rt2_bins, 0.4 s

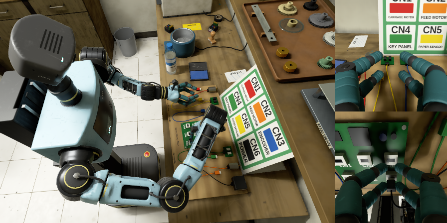R 454 -42 54, -26 0 -97, 0 -100 0, 10, tips 19 -13 131, 19 13 131, -19 14 131, -19 -14 131. L 474 164 119, 96 0 -28, 0 -100 0, 26, tips 19 21 131, 19 -21 131, -19 -21 131, -19 21 131. Base. Camera 349 -366 879, -1 51 -86, 99 -9 -7

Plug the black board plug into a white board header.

0 128 128 125 128 98 129 232 128 128 128 128 128 128 128 127 128 128 128 128 128 128 128 128 128 128 196 128 128 128 128 128 128 128 128 128 128 128 128 128 128 128
